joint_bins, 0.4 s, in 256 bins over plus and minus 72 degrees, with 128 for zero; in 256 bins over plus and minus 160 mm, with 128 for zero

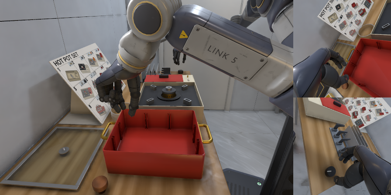R joints 64 68 -76 45 102 -83 -91, 504 -446 81, 1 1 -100, 41 91 1, 46, tips 15 16 124, 24 77 125, 6 78 125, -10 40 66, -22 39 60. L joints 102 57 -70 106 75 -81 -22, 383 430 193, 0 0 -100, -97 26 0, 24, tips 15 -27 124, 24 -66 125, 7 -66 125, -10 -40 66, -21 -39 60. Torso joints 610. Base. Camera 161 735 399, 42 -80 -43, -89 -45 -5

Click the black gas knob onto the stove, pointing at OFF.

126 125 128 124 127 130 124 124 128 128 128 128 128 128 128 128 128 128 128 128 128 128 128 128 128 128 128 128 128 128 65 128 128 128 128 128 128 128 128 128 128 128 128 128 128 128 128 128 128 128
